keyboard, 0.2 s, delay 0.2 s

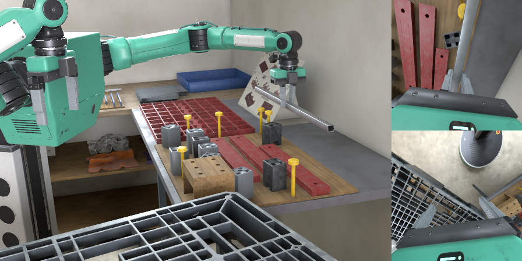R -299 239 952, 0 100 0, 29 0 96, 110. L 298 397 1560, 0 100 0, 97 0 24, 20. Base. Camera 576, -1 29 96, 100 4 0

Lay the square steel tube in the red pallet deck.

L> a28 r3 w39 x20
